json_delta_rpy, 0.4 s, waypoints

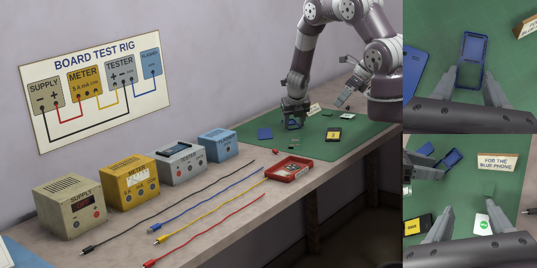R 375 -184 67, 56 29 -77, 27 -95 -16, 60. L 495 -46 19, 33 -34 -88, -71 -70 0, 49. Base. Camera -439 1610 686, 60 -72 -33, -79 -60 -12

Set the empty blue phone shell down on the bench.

{"right": {"position": {"x": -19.0, "y": -27.4, "z": -8.9}, "rotation": {"roll": -10.8, "pitch": 8.9, "yaw": -17.4}}, "left": {"position": {"x": -0.2, "y": 0.3, "z": -0.9}, "rotation": {"roll": 0.0, "pitch": 0.1, "yaw": -0.1}, "grip": 0.41}}
